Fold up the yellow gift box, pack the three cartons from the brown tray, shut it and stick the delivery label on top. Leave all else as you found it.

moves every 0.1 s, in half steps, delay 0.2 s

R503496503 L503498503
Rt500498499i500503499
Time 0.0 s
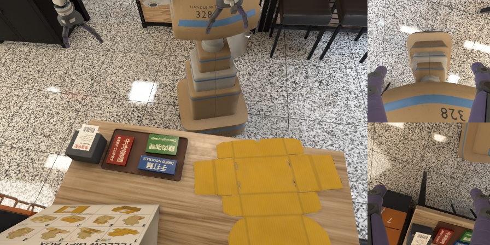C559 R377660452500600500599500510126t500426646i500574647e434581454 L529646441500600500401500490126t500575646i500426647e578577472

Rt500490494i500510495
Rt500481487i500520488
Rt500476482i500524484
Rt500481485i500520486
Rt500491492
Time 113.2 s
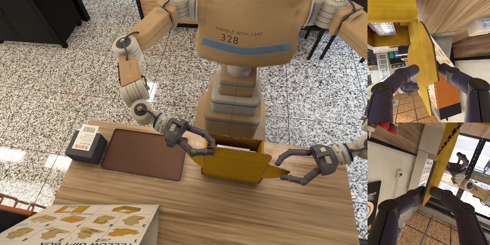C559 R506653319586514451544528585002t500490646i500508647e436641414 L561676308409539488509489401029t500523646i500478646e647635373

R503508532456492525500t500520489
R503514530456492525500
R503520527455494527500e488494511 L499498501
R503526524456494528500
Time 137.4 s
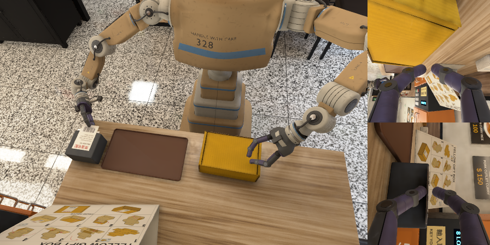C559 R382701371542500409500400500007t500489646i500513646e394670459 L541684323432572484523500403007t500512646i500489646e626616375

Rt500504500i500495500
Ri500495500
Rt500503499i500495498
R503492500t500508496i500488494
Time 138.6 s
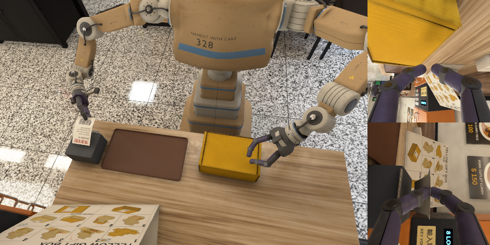C559 R384687373542500409500400500000t500495645i500507646e387652466 L541684323432572484523500403007t500512646i500489646e626616375

R607488480510498498500
R611490478510498498500
R611492478511498499500
R611492478511500499500
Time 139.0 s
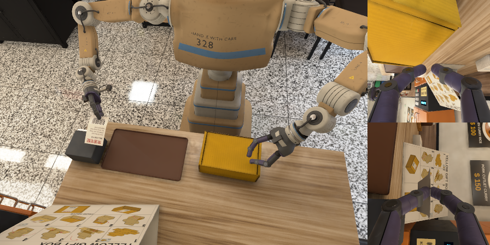C559 R406683368541505409498400494000t500495645i500507646e386640474 L541684323432572484523500403007t500512646i500489646e626616375

R611490475510500498500
R609490474510500498500
R610492470510500498500
R603492466510500498500
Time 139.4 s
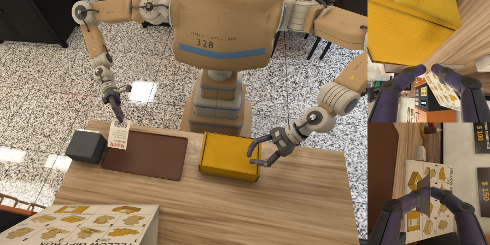C559 R429682363541511409497401486000t500495645i500507646e386642471 L541684323432572484523500403007t500512646i500489646e626616375

R601492459510498498500
R601490453510500498500
R598490453510500498500
R601492456510500498500
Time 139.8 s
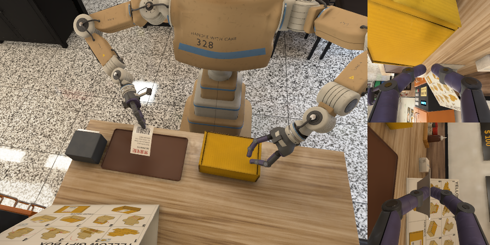C559 R448681355541516410496402480000t500495645i500507646e386649462 L541684323432572484523500403007t500512646i500489646e626616375

R603492466510500498500
R605492476508500500500
R608492484508500500500
R610492491510502498500e560524406
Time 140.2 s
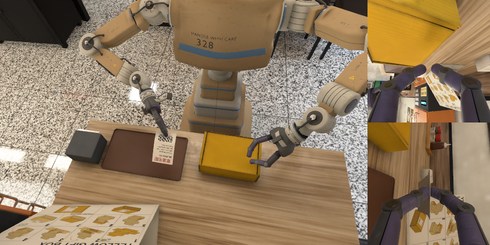C559 R470680346542522412494404474000t500495645i500507646e392658443 L541684323432572484523500403007t500512646i500489646e626616375

R608492500510502498500
R608494505510500498500
R612492504510500498500
R609492498510500498500e590502420
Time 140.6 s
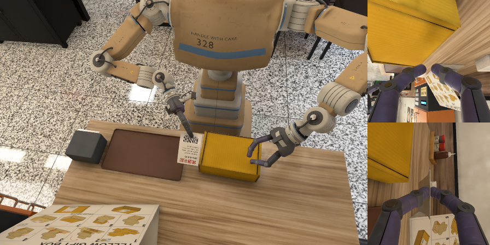C559 R496679345541528413492406466000t500495645i500507646e409666419 L541684323432572484523500403007t500512646i500489646e626616375

R607492494510500498500e598500429
R600494493510500498500e602508446
R564496498
R523498502503500500500
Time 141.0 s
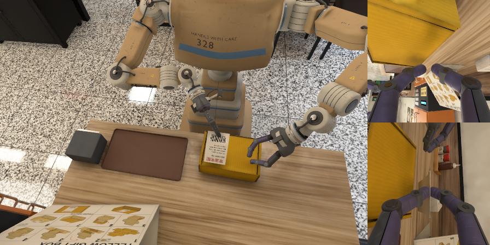C559 R519678343542533415491409460000t500495645i500507646e429667405 L542684323432572484523500403007t500512646i500489646e626616375

hold
R497498503
R500502503 L497498503
R501518499 L483504507
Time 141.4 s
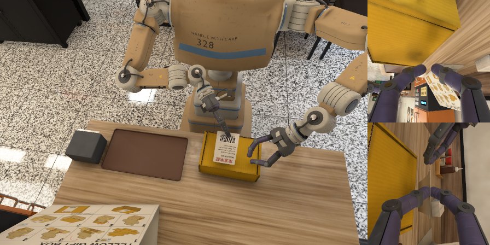C559 R522678343541534416491409459000t500495645i500507646e432668404 L542684323432572484523500403007t500512646i500489646e626616375

R498532496 L467510510
R496534502500502500500 L460512512
R499528513e497488495 L461512513
R502524518 L464510513
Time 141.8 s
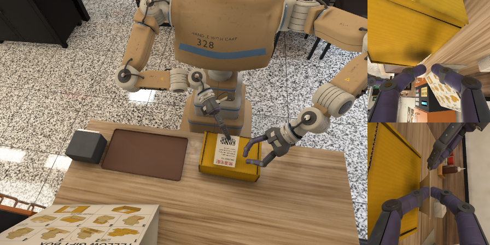C559 R522683342541534416491409459000t500495645i500507646e432667403 L537686324432572485523501403007t500512646i500489646e624617373

R504522517 L461512513
R501514511 L454514512
L451518513
L461522513
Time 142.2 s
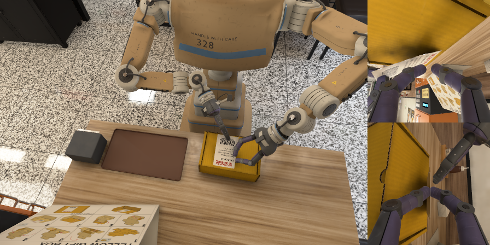C559 R523688345541534415491409459000t500495645i500507646e432664402 L528690326432572485523501403007t500512646i500489646e617619370

Rt500509496i500486494 L474522511
Rt500503498i500495498 L485524508
Rt500499500i500501500 L491526508
Rt500497500i500503500 L495518506
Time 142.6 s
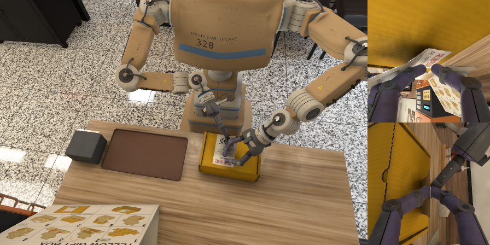C559 R523688345541534415491409459000t500495645i500507646e432664402 L522695328432572485523501403007t500512646i500489646e613622368

Rt500495500i500505500
Rt500487500i500513500 L500508506t500501501
Rt500485500i500513500
Rt500486500i500508500
